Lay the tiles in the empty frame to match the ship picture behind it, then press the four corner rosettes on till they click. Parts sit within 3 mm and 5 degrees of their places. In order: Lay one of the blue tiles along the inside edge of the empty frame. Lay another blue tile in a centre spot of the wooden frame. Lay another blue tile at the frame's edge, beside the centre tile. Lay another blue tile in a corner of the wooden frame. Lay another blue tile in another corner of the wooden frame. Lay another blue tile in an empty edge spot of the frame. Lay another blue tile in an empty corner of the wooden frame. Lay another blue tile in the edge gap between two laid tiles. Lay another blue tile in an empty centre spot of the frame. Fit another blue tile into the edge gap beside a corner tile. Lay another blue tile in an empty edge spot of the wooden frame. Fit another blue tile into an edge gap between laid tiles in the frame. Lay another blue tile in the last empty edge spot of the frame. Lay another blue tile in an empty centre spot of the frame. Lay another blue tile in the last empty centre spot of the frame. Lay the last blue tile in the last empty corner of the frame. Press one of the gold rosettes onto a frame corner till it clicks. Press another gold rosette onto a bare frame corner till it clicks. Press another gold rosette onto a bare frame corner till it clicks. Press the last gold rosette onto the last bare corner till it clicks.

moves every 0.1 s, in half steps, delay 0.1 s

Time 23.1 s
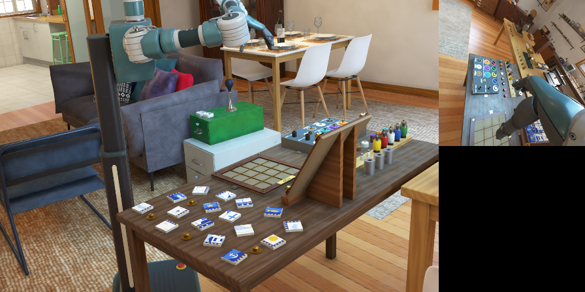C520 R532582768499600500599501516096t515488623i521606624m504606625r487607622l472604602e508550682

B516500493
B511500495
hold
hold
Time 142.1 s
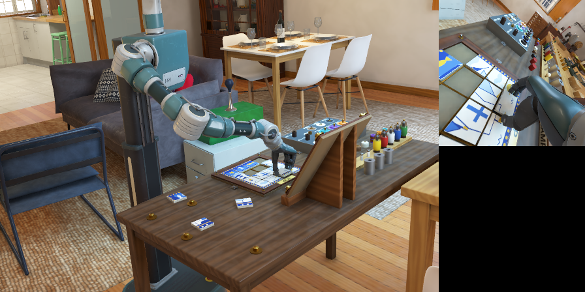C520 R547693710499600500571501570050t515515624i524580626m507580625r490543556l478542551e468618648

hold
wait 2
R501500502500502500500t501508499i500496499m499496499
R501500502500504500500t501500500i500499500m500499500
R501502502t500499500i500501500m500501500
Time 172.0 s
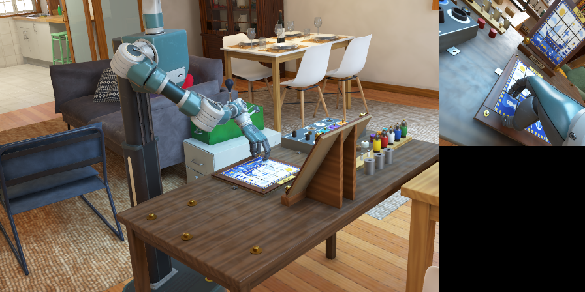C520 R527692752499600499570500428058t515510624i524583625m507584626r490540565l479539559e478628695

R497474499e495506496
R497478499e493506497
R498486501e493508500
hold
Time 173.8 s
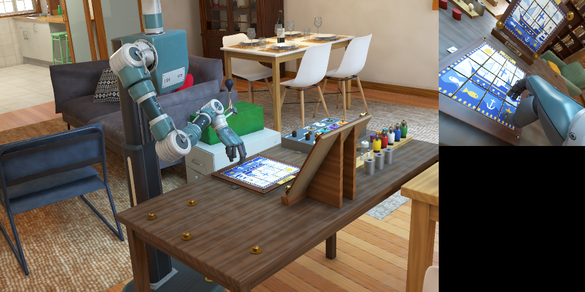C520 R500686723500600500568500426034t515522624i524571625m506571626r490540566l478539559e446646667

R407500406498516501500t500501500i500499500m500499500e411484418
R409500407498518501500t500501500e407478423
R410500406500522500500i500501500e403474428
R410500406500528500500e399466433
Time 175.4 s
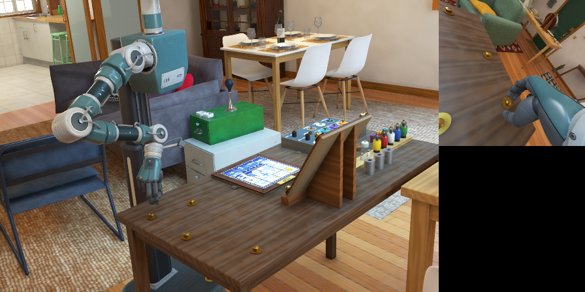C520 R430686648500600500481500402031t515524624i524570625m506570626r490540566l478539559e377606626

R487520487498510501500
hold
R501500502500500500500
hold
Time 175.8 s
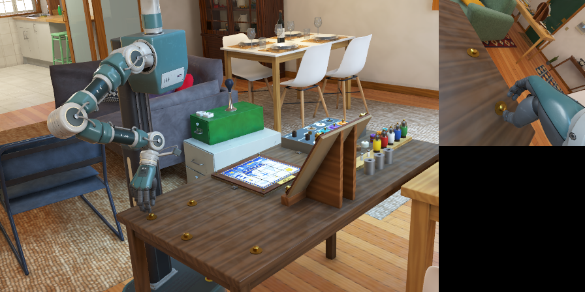C520 R425690644499600500472500404031t515524624i524570625m506570626r490540566l478539559e375603625

hold
R502524506t500506500i500495500m500494500
R502544506t500511500i500489500m500488500
R502544506t499512500i500488500
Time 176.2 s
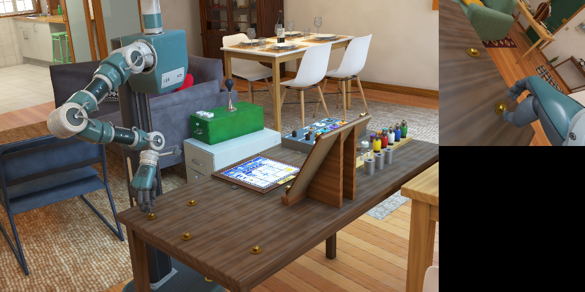C520 R426693644499600500473500404026t516526625i524568625m507567626r490540566l478539559e376606626

R501526502t500505499i499498500m500497499
R501512502t500499500i500498500m500498500
Rt500504499i500498500m500497499
Rt501510497i499494498m499493498r500500498l501500499
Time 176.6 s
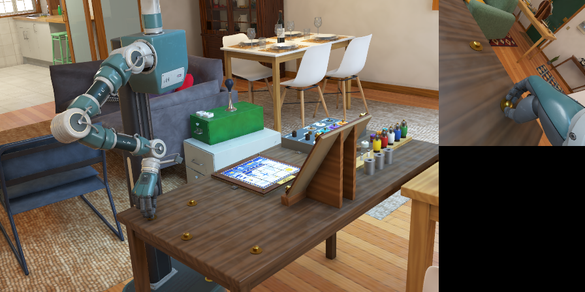C520 R426698644499600500473500404014t515531625i524561626m507560626r490540566l478539559e377608627

Rt501516495i499493498m499493497r500500497l501500497
Rt501516495i499493498m499493497
Ri499493498m500493497r500500497
Rr500500497l500500498
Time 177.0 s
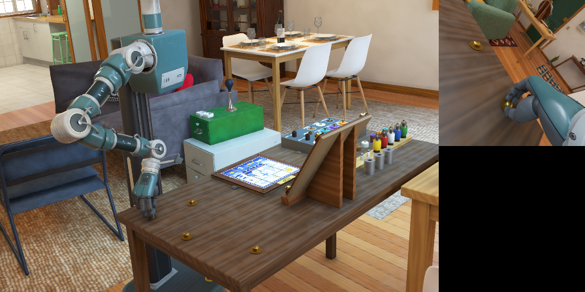C520 R426698644499600500473500404010t515533624i524559625m506558625r490540563l479539557e377608627

R499490503l501500498
R499472503r500500497l501501498
R510458515500488500500l500501498
R525452536500466500500r500501497l500500498
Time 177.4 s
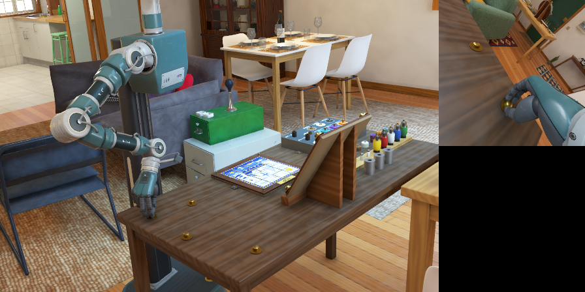C520 R426695644499600500473500404010t515534624i524559625m506558625r491540560l479540555e376607627

R539462558500446500500l500500498
R548480571500434500500e516520502
R554496577500428500500r499501498l500501499e522530504
R555500578500426500500e522530504
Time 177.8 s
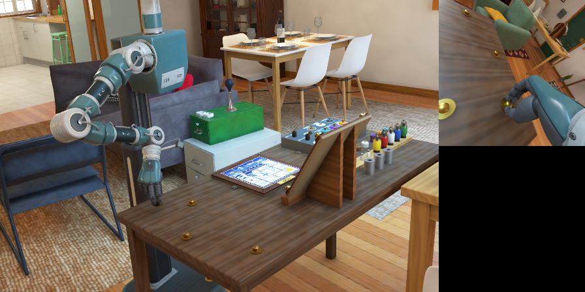C520 R432688654499600500504500400010t515534624i524559625m506558625r491541558l479540552e377608627

R555500578500426500500e521528505
R555500581500426500500r500502499l500501499e525528505
R560500585500428500500e532532505
R563500590502432499500e543536507
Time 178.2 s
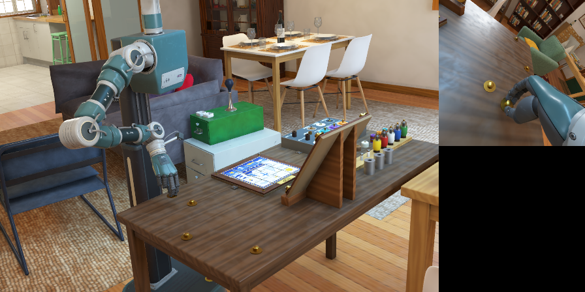C520 R444688669498600500553501415010t515534624i524559625m506558625r490542556l478541551e383615628

R566500595502434499500e554542512
R568500601500438500500e566548516
R573500605500444500500e579556524
R577500607502452499500e590560533
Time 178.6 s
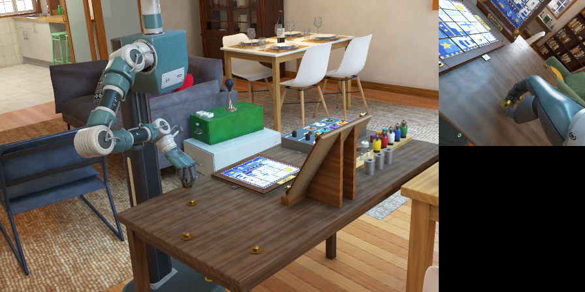C520 R459688690499600499588501452010t515534624i524559625m506558625r490543556l478542551e398628632

R574500607502458499500e595556540
R569500603500464500500e593550546
R564500592500470500500e585540547
R553500578500478500500e568530541
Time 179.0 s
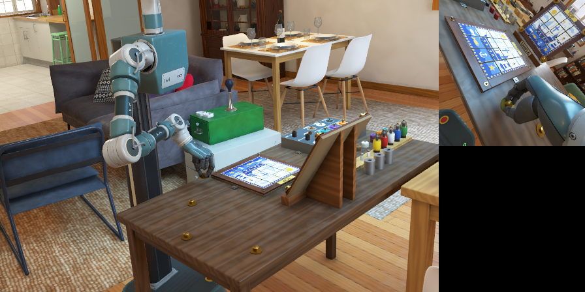C520 R473689711499600499598501479010t515534624i524559625m506558625r490543556l478542551e417639641

R538502556502484499500e549518530
R523506538502488499500
R513508520
R507504510
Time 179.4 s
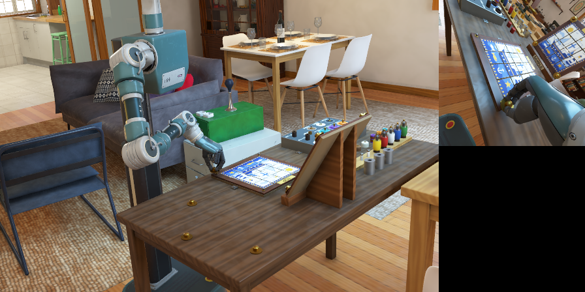C520 R480690721499600500599501490010t515534624i524559625m506558625r490543556l478542551e425642646

hold
Ri498492497
hold
hold
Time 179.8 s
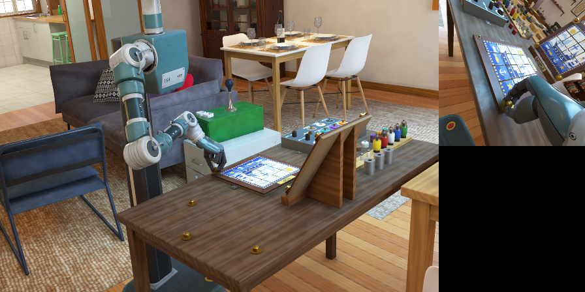C520 R481690722499600500599501490010t515534624i524559625m506558625r490543556l478542551e425642647

Rt501512497i499494498m500495498
R499500503t501510497i499495498
hold
hold
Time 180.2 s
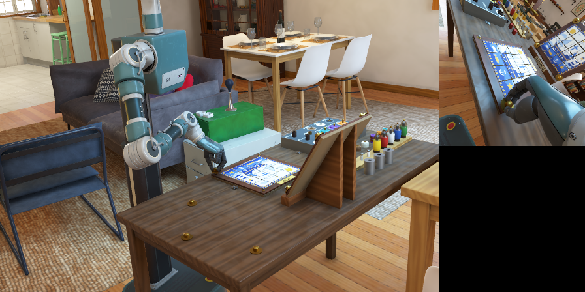C520 R481690722499600500599501490010t515533624i524558625m506558625r490543556l478542551e425642646

R501502504
R501504504
R501506504
R499506503
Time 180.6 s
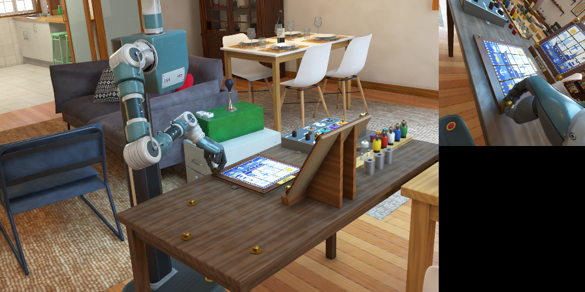C520 R481690722499600500599501490010t515533624i524558625m506558625r490543556l478542551e425642647

R499510503
R499512503
R499510503
R499504503
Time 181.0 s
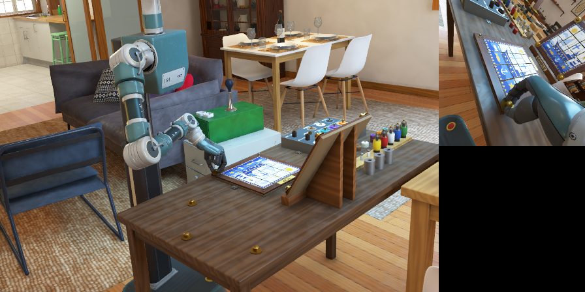C520 R481692722499600500599501490011t515533624i524558625m506558625r490543556l478542551e425642647

Rt501512496i499494498
Rt502513496m500494498
Rt502515496i499493498
R498508501t502521492i498490496m499491496
R498516501t502523492i498489496m499490496
R498522501t503524491m499489495
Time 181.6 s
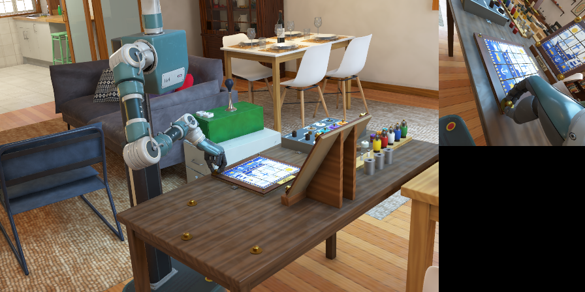C520 R481692722500600500599500490010t515533624i524558625m506558625r490543556l478542551e425642647

R498528501t502523491
R498530501m500489495
R498530501
hold
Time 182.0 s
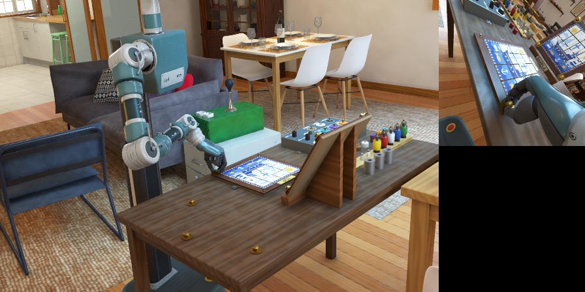C520 R481693722500600501599500490009t515533624i524557625m506557625r490543556l478542551e424642647

R498530501
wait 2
R498518501
R498506501e502496496
R498500501498498501500
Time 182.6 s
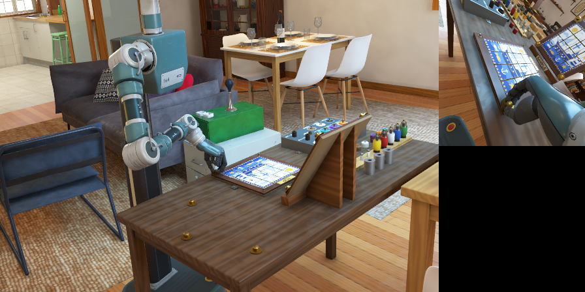C520 R481693722500600500599500490009t515533624i524557624m506557625r490543556l478542551e425643647

R498496501
hold
R499496503
R499496503
hold
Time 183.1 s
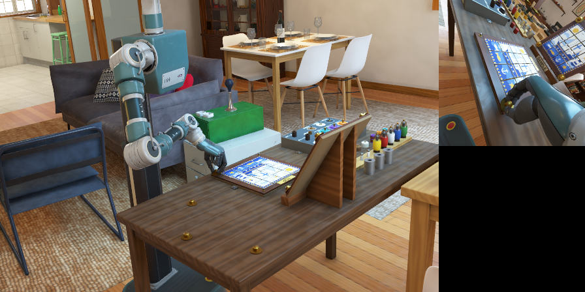C520 R481693722499600500600501490009t516533624i524558625m507557625r490543556l478542551e425642647

hold
R499498503t501512496i499495498m499494497
Rt500499500i500499500m500499500
R499500503i500501500m500501500
R499502503t500499500i500502500m500502500
Rt500499500i500502500m500502500
R499498503t500498500i500503500m500503500
R499494503t500491500i500509500m500511500r500498504l500499503
R498488501t500492500i499509500m500512499
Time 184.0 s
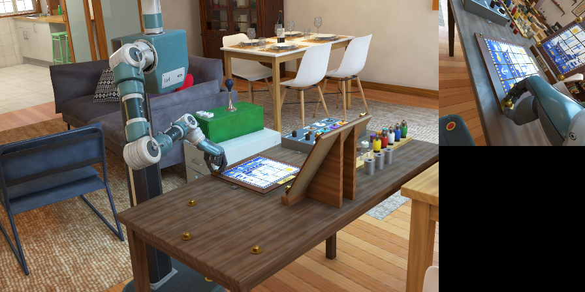C520 R481692722499600500600501490016t516530624i525561625m506561626r490543556l478542551e425642647

R495474489t499495500m500508500r500498507l501498506
R488462472m500502500
R475468435r500500504l500500503e461456439
R459482400m500499500r500500502l500500502e430428414
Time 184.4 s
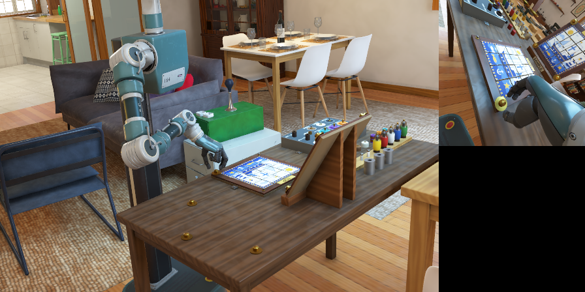C520 R479686716500600500600500491032t515523624i524570625m506571625r490541563l479540557e422638641

R451494377r500500502l500500502e404406403
R447498372r500500502l501499502e393392416
R450500372e388384431
R449500375e390378448
